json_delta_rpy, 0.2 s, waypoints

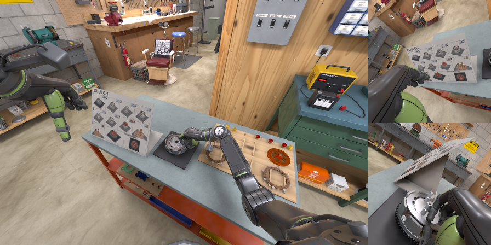R 564 -123 66, 15 40 -91, 60 69 40, 2, tips 18 32 108, 20 55 109, 7 45 66, -10 42 59, -22 41 53. L 424 193 426, 0 0 -100, -100 0 0, 96, tips 15 12 123, 21 -106 124, 4 -106 125, -13 -107 122, -28 -104 102. Base. Camera 105 -18 657, 72 -17 -67, -22 -97 0

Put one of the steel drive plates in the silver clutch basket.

{"right": {"position": {"x": -0.4, "y": 0.5, "z": -1.2}, "rotation": {"roll": -1.0, "pitch": 0.5, "yaw": -0.2}, "grip": 0.00, "thumb": {"thumb_x": -0.4, "thumb_y": 3.5, "thumb_z": -2.8}, "index": {"index_x": -0.6, "index_y": -5.3, "index_z": -3.2}, "middle": {"middle_x": 0.0, "middle_y": -1.0, "middle_z": 1.9}, "ring": {"ring_x": 0.1, "ring_y": -1.1, "ring_z": 2.0}, "little": {"little_x": 0.6, "little_y": -1.0, "little_z": 1.9}}, "left": {"position": {"x": 0.0, "y": 0.7, "z": -0.1}, "rotation": {"roll": 0.3, "pitch": -0.2, "yaw": 0.0}}, "base": {"forward": 0.0, "left": 0.3, "turn_left": 0.0}}
